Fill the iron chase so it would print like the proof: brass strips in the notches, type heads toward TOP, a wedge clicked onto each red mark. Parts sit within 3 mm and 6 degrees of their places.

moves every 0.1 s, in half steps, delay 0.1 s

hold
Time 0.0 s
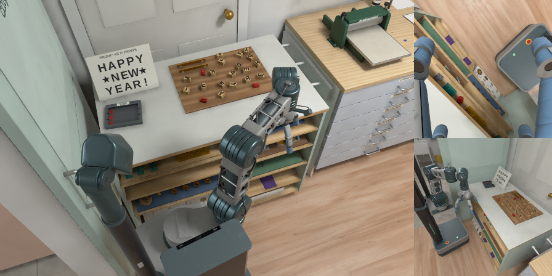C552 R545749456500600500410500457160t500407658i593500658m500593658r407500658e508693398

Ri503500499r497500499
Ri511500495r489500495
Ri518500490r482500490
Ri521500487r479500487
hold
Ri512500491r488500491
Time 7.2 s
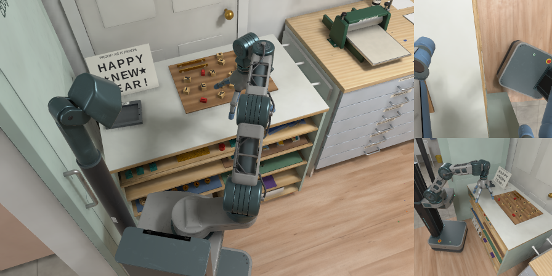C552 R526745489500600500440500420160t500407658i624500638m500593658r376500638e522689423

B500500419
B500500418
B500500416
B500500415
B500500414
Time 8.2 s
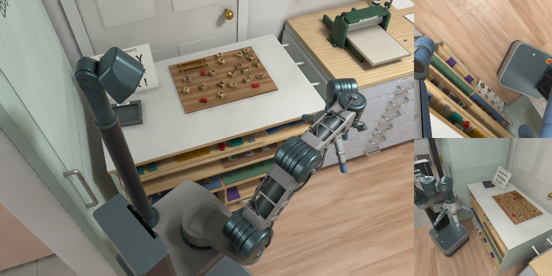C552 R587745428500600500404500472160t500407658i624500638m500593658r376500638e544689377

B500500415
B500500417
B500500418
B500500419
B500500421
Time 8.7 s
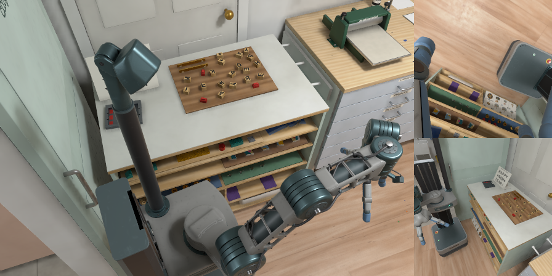C552 R600745387500600500400500504160t500407658i624500638m500593658r376500638e544689352

B500500424
B500500426
B500500428
B500500431
B500500434
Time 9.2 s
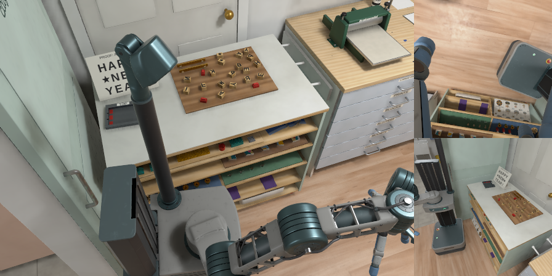C552 R600745348500600500405500532160t500407658i624500638m500593658r376500638e536689331

B500500438
B500500441
B500500445
B500500448
B500500452
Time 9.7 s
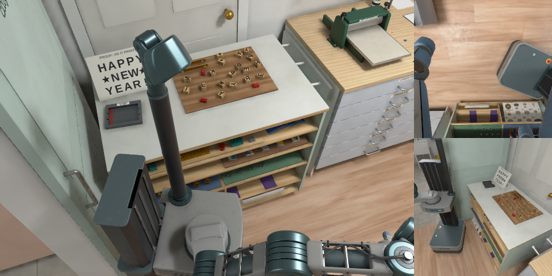C552 R593745319500600500414500552160t500407658i624500638m500593658r376500638e526689316

B500500456
R501500503 B500500460
B500500464
B500500469
B500500473
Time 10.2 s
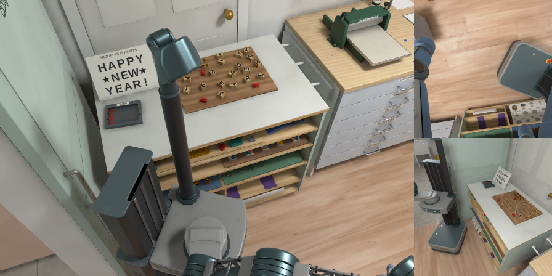C552 R584745301500600500423500564160t500407658i624500638m500593658r376500638e518689307

B500500478
B500500482
R502500501 B500500487
B500500492
hold
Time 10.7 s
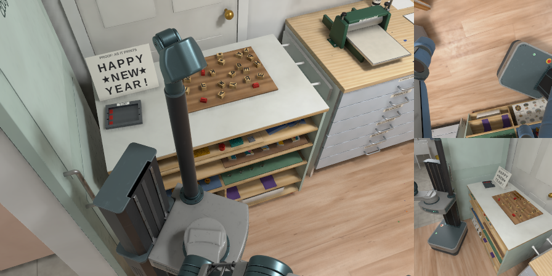C552 R580745293500600500427500569160t500407658i624500638m500593658r376500638e514689304

B501500501
B502500506
R500500500 B504500512
B505500518
B507500522
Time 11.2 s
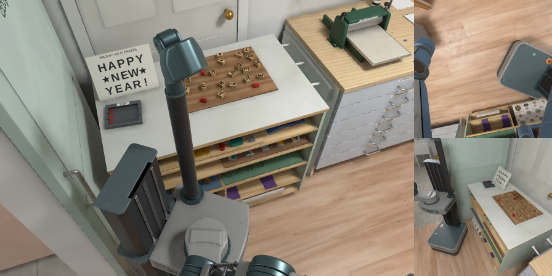C552 R584745296500600500425500567160t500407658i624500638m500593658r376500638e518689305

R501500503 B509500526
B511500531
B512500536
B513500540
B515501544
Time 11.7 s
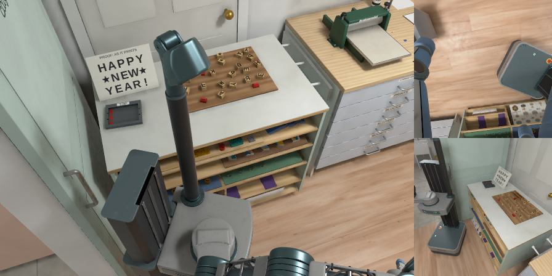C552 R597745310500600500418500557160t500407658i624500638m500593658r376500638e531689310

B517501549
R502500501 B518501553
B519501556
B520501559
B522501563
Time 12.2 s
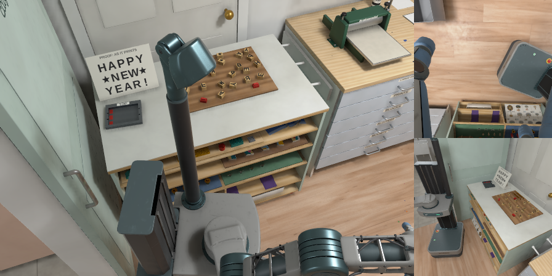C552 R616745335500600500408500539160t500407658i624500638m500593658r376500638e551689322

B523501566
B524502570
B524502573
B525502575
R499500502 B526502576
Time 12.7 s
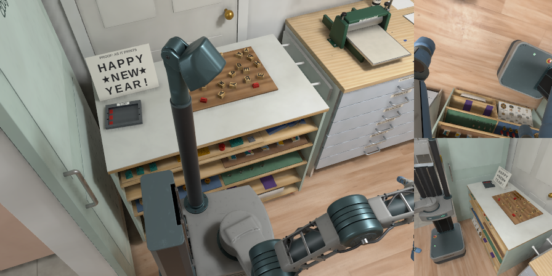C552 R632745374500600500401500512160t500407658i624500638m500593658r376500638e573689344

B527502579
B528502580
B528502582
B529503583
B529503584
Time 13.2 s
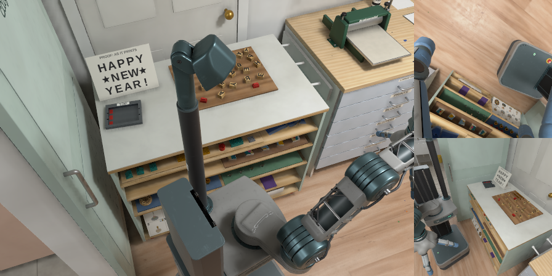C552 R636745422500600500402500481160t500407658i624500638m500593658r376500638e590689375

B529503583
B529503582
B529503583
B528503583
B528503582
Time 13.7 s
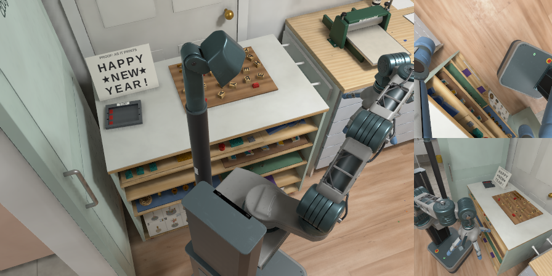C552 R625745471500600500413500450160t500407658i624500638m500593658r376500638e596689411

B528503581
B528503580
B528503579
B527503576
B526503574
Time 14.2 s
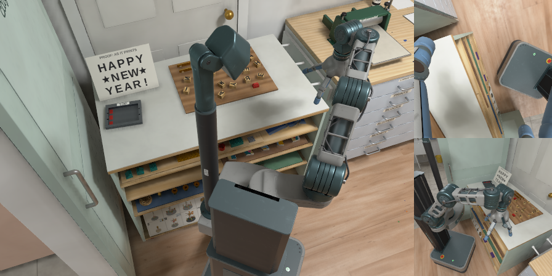C552 R600745513500600500433500425160t500407658i624500638m500593658r376500638e591689447

B525503572
B524502570
B523502567
B522502564
B521502562
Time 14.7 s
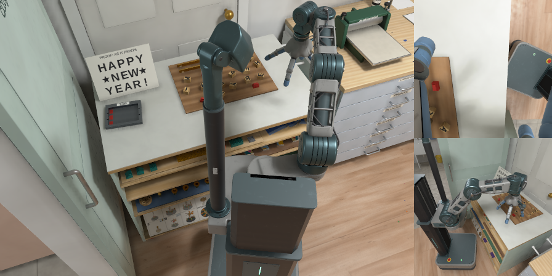C552 R568745540500600500456500410160t500407658i624500638m500593658r376500638e578689475

B520502558
B518502554
B517502549
R501498498 B516502546
B515502542
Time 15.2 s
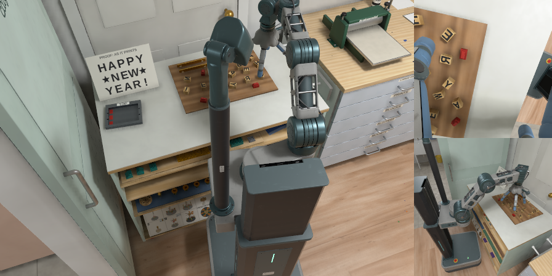C552 R540745555500600500476500403160t500407658i624500638m500593658r376500638e563689493

R502500501 B513502537
B511502532
B509502528
B508502524
B507502520
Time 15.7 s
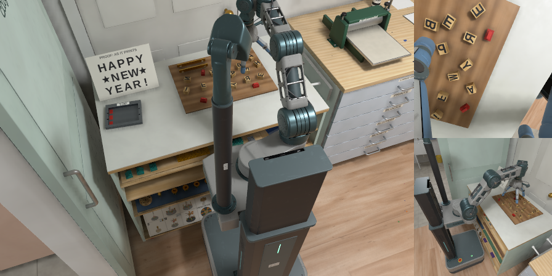C552 R522745561500600500488500401160t500407658i624500638m500593658r376500638e552689502

B505501516
R503500499 B503501511
B502501507
hold
hold
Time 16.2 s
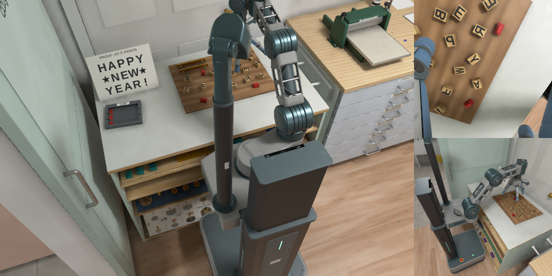C552 R517745563500600500492500400160t500407658i624500638m500593658r376500638e549689505

hold
R484500496 B500500500
R462502492500498500500
R428506484500496500500
R401510474500494500500
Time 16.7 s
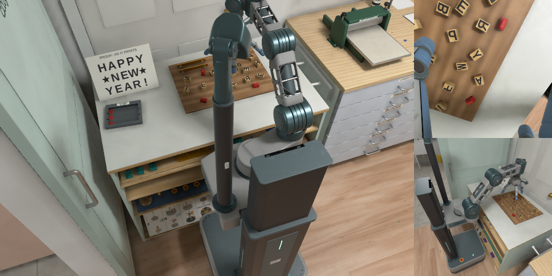C552 R509746561499600500493500400160t500407658i624500638m500593658r376500638e546689505

R382518472500494500500
R374526470500494500500
R374532470500494500500
R372536469500492500500
R372542469500492500500
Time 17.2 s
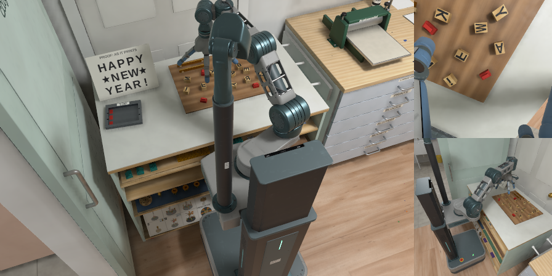C552 R477753553500600500499500400160t500407658i624500638m500593658r376500638e527696509

R372546469500494500500
R374548470502494501500
R374548470502492501500
R372548469501492503500
R372548469501494503500
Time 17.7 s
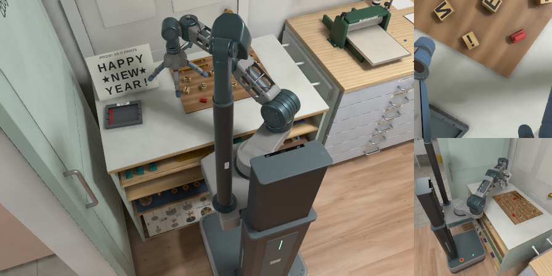C552 R443765545501600500505500400160t500407658i624500638m500593658r376500638e503709513

R374546470502494501500
R374544470502492501500
R373540472501492503500
R373534472501494503500
R375528473502494501500
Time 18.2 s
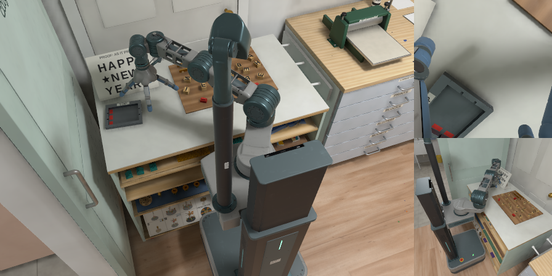C552 R410777537500600499511499401160t500407658i624500638m500593658r376500638e475720513

R378524472502494501500
R394522475502494501500
R415518482
R442512491503496504500
R464508495
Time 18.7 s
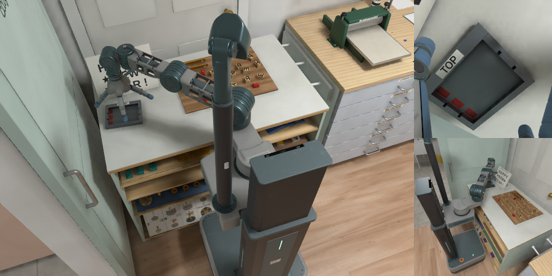C552 R384783530501600500516499401160t500407658i624500638m500593658r376500638e451725507

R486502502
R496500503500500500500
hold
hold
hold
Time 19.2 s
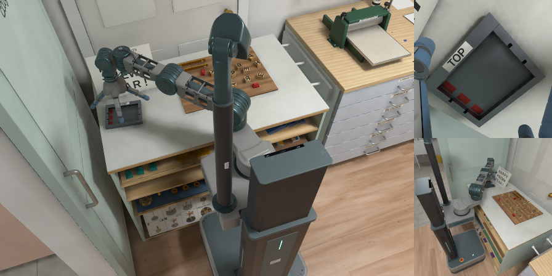C552 R382783530500600500517500401160t500407658i624500638m500593658r376500638e449726507

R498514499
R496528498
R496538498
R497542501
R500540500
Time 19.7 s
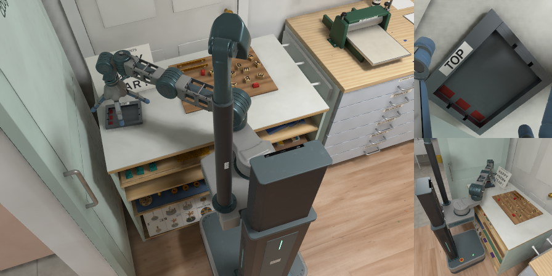C552 R381790530500600500516500401160t500407658i624500638m500593658r376500638e448734507

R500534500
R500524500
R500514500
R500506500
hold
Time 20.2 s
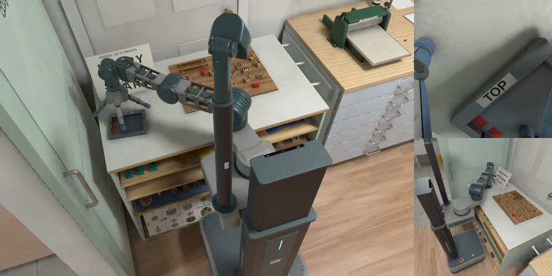C552 R381796530500600500517500401160t500407658i624500638m500594657r376500638e448739507

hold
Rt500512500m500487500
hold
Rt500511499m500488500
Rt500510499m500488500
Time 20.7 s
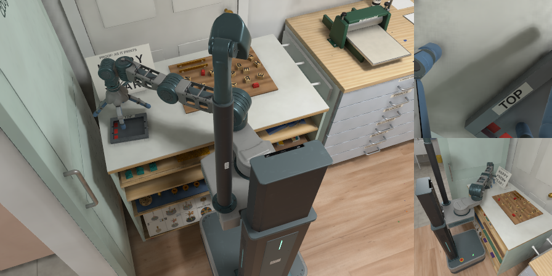C552 R381796530500600500517500401145t500419658i624500638m500583657r376500638e448739507

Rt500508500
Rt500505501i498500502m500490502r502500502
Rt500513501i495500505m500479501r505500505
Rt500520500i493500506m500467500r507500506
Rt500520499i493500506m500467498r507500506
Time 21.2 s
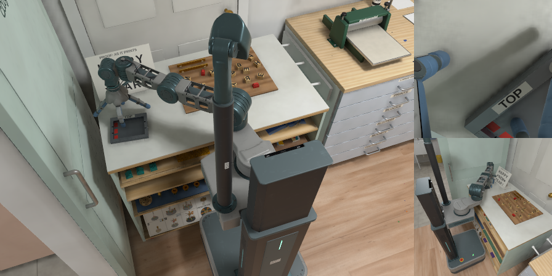C552 R381795530500600499517499401109t500437658i620500642m500565658r380500642e448738507

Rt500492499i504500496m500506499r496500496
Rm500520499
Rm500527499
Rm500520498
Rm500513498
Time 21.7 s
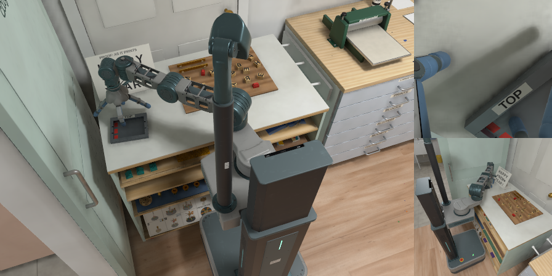C552 R381796530500600499517499401126t500430657i624500638m500575657r376500638e448738507

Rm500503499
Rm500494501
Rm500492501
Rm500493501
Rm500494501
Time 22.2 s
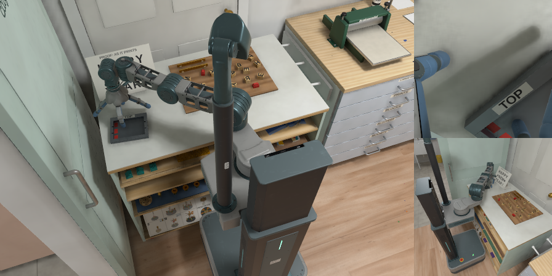C552 R381796530500600500517500401126t500429657i624500638m500574657r376500638e448739507

Rt500494500m500502501
R502490501t500482500m500516501
R502478501t500479500m500525499
R500466500m500518499
R501460498m500507500
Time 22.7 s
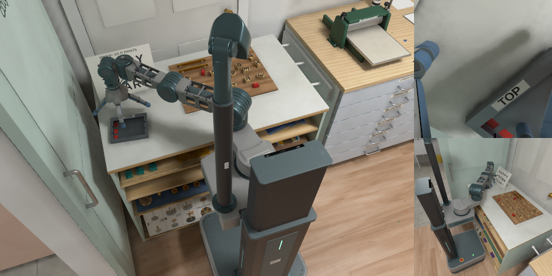C552 R381792530500600500517500401160t500408657i624500638m500594657r376500638e448735507

R505458487t500498500
R513460471m500498500
R524462447e536466478
R534466428m500499500
R536482424
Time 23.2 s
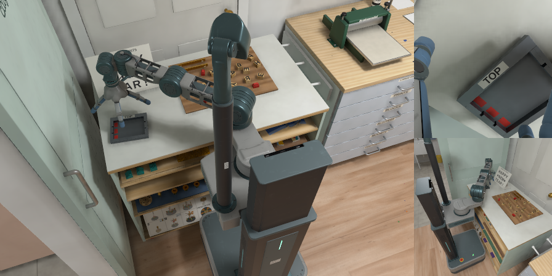C552 R386782520500600500516500401160t500406657i624500638m500593657r376500638e455726503

R529502434500498500500
R519514454
R513514471
R507508486
hold
